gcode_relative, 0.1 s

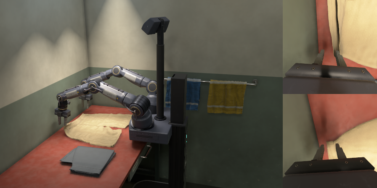R 698 -239 904, 10 0 -99, -99 5 -10, 38. L 703 128 900, 13 0 -99, -99 6 -13, 38. Base. Camera -423 1797 1768, 27 -91 -32, -96 -28 -2

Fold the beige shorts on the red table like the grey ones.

T1 G91 G1 X-10.0 Y-0.2 Z9.4 A0.2 B0.9 C-1.5 S38.1
T2 G91 G1 X-3.8 Y0.2 Z6.0 A0.2 B0.0 C-2.1 S37.7
